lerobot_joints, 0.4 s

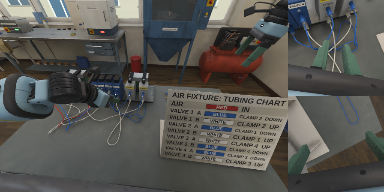R joints 133 35 -93 45 105 -104 -60, 621 -363 1189, 6 17 -98, 95 -31 0, 110. L joints 95 59 -72 131 59 -65 43, 489 173 1029, 57 -36 -74, -52 -85 1, 27. Torso joints 451. Base. Head 5 44. Camera 169 7 1369, 72 6 -69, 9 -100 0
{"right_j1.pos": 132.6, "right_j2.pos": 35.1, "right_j3.pos": -93.0, "right_j4.pos": 44.6, "right_j5.pos": 105.0, "right_j6.pos": -103.8, "right_j7.pos": -59.6, "right_grip.pos": 100, "left_j1.pos": 95.0, "left_j2.pos": 59.0, "left_j3.pos": -72.3, "left_j4.pos": 130.7, "left_j5.pos": 59.1, "left_j6.pos": -65.5, "left_j7.pos": 42.7, "left_grip.pos": 24, "t1.pos": 450.8, "forward.pos": 0.0, "left.pos": 0.0, "turn_left.pos": 0.0, "pan.pos": 5.0, "tilt.pos": 44.0}

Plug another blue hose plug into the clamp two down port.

{"right_j1.pos": 132.6, "right_j2.pos": 35.1, "right_j3.pos": -92.9, "right_j4.pos": 44.7, "right_j5.pos": 105.0, "right_j6.pos": -103.8, "right_j7.pos": -59.6, "right_grip.pos": 100, "left_j1.pos": 94.1, "left_j2.pos": 42.3, "left_j3.pos": -74.0, "left_j4.pos": 123.2, "left_j5.pos": 52.0, "left_j6.pos": -66.8, "left_j7.pos": 44.4, "left_grip.pos": 24, "t1.pos": 450.6, "forward.pos": 0.0, "left.pos": 0.0, "turn_left.pos": 0.0, "pan.pos": 5.1, "tilt.pos": 43.9}
